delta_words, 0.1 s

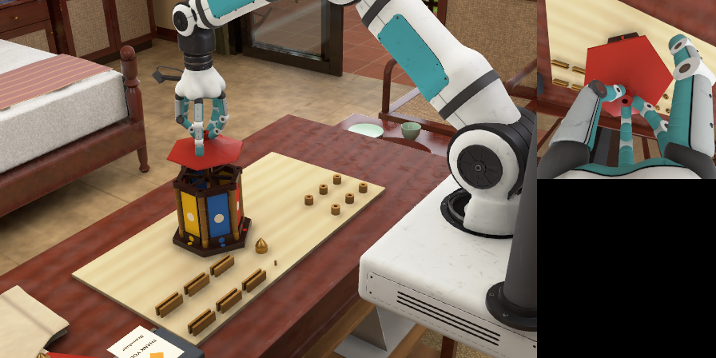R -163 596 1296, -1 100 0, 95 1 30, 16, tips 0 -17 146, 89 -29 145, 8 12 146, -11 14 146, -89 -29 145. Base. Camera 875, -2 49 87, 100 4 0

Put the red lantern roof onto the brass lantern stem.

R down 1 away 1 tipnear 1 cw 1 close 15t500524484i500500500m490484489r512480486l500500500 B500500500
